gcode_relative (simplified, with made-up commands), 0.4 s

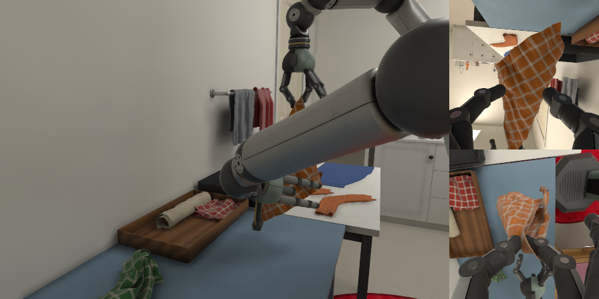R 500 -49 411, 0 -1 -100, -100 3 0, 0, tips 0 -10 146, 23 77 145, 0 3 148, -23 89 140. L 501 147 202, 0 -93 -38, 100 1 0, 44, tips 0 32 145, 23 -102 129, 0 -30 146, -23 -103 129. Camera 283 869 448, 43 -88 -19, -90 -44 0

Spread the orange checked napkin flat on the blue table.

T2 G91 G1 X0.0 Y0.0 Z0.0 A0.0 B0.0 C0.0 S44.3
